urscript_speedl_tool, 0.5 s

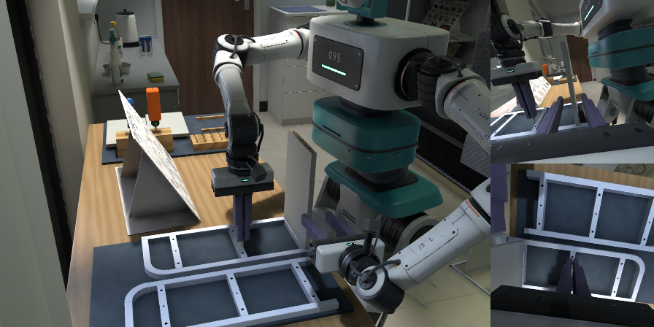R -5 598 881, 0 100 1, -97 0 -25, 4. L 159 539 850, -26 8 96, 97 2 26, 45. Base. Camera 675, 0 43 90, 100 0 0

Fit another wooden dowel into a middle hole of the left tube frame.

speedl(in_tool([0.005, 0.001, 0.044, -0.02, 0.01, 0.00]), a=5) # right
rq_move(255) # right
speedl(in_tool([0.000, 0.000, 0.000, 0.00, 0.00, 0.00]), a=5) # left
rq_move(166) # left
set_base([0.000, 0.000, 0.000])
